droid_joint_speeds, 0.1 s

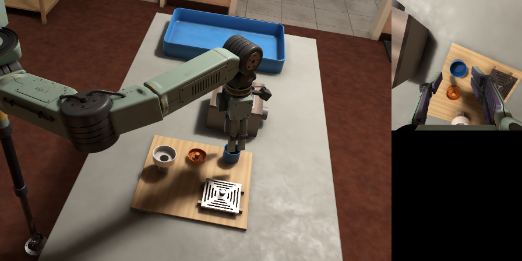R joints 36 104 -85 84 -79 93 27, 803 77 93, 7 1 -100, 38 -92 1, 62. Torso joints 577. Base. Camera 770 -752 834, -6 74 -67, 98 17 10

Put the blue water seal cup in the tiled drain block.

[0.05, -0.11, -0.08, 0.10, -0.08, -0.13, 0.02, 0.48, 0.000, 0.000, 0.000, 0.00]
